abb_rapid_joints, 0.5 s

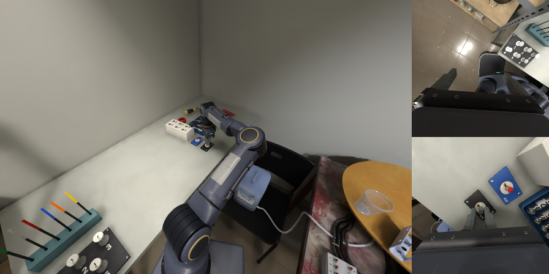R joints -50 -51 -88 75 -65 85 -80, 84 -706 895, 0 0 -100, 48 -88 0, 18. L joints -17 7 4 64 -21 115 13, 374 240 1246, 0 0 -100, 0 -100 0, 110. Torso joints 465. Base. Head -80 41. Camera -15 -84 1487, 13 -74 -66, -99 -17 0
T_ROB_R: MoveAbsJ [-49.6,-51.4,-87.7,75.1,-65.0,85.2,-80.0], vmax, fine, tool0;
T_ROB_R: g_MoveTo 18.2;
T_ROB_L: MoveAbsJ [-17.3,6.9,4.0,63.6,-21.2,115.5,13.1], vmax, fine, tool0;
T_ROB_L: g_MoveTo 110.0;
Set_torso [465.0];
Set_base [0.0,0.0,0.0];
Set_head [-80.2,41.3];

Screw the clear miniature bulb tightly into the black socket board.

T_ROB_R: MoveAbsJ [-50.1,-55.4,-82.6,75.1,-70.3,89.2,-140.1], vmax, fine, tool0;
Set_base [0.0,-0.2,0.0];
